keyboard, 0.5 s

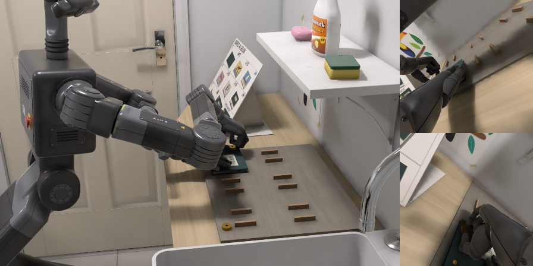R 85 756 1591, 0 100 1, 100 0 8, 9, tips 16 29 107, 18 63 108, 6 44 63, -10 42 56, -22 41 51. L -26 792 1456, 21 98 5, -95 22 -23, 30, tips 56 -104 74, 26 -144 97, 4 -153 102, -18 -145 97, -40 -123 85. Base. Camera 1560, -1 40 92, 100 3 0

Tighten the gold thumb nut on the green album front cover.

R> a1 r1 s2 e1 x9 ring -1 2 -1 L> x15 middle 1 -1 0
